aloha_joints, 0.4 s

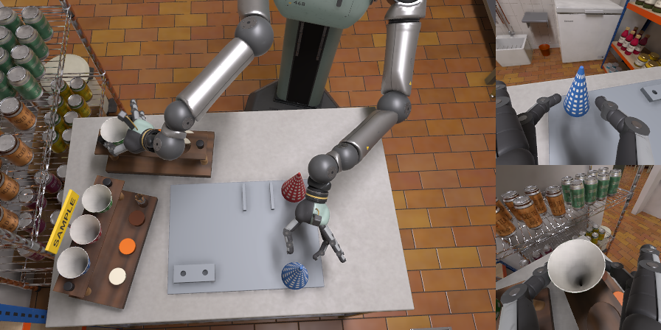R joints 102 -21 111 56 36 68 36, 662 -464 217, -23 -82 -53, -96 26 1, 67, tips 0 -45 145, 23 94 137, 0 39 147, -23 89 140. L joints 51 13 -38 75 -11 -62 140, 845 117 133, 84 2 -54, 2 -100 0, 53, tips 0 36 145, 23 -102 129, 0 -34 147, -23 -102 129. Torso joints 710. Base. Camera 1093 17 1255, -38 -9 -92, -24 97 1
[0.882, 0.232, -0.655, 1.318, -0.190, -1.080, 2.436, 0.42, 0.000, 0.036, 0.145, 0.023, -0.102, 0.129, 0.000, -0.034, 0.147, -0.023, -0.102, 0.129, 1.773, -0.375, 1.932, 0.977, 0.633, 1.191, 0.625, 0.53, 0.000, -0.045, 0.145, 0.023, 0.094, 0.137, 0.000, 0.039, 0.147, -0.023, 0.089, 0.140, 0.710, 0.000, 0.000, 0.000]

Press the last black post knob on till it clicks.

[0.882, 0.232, -0.655, 1.317, -0.191, -1.080, 2.436, 0.42, 0.000, 0.036, 0.145, 0.023, -0.102, 0.130, 0.000, -0.035, 0.147, -0.023, -0.102, 0.129, 1.743, -0.367, 1.934, 0.969, 0.614, 1.184, 0.641, 0.41, 0.000, -0.042, 0.145, 0.023, 0.094, 0.136, 0.000, 0.033, 0.146, -0.023, 0.093, 0.136, 0.710, 0.000, 0.000, 0.000]
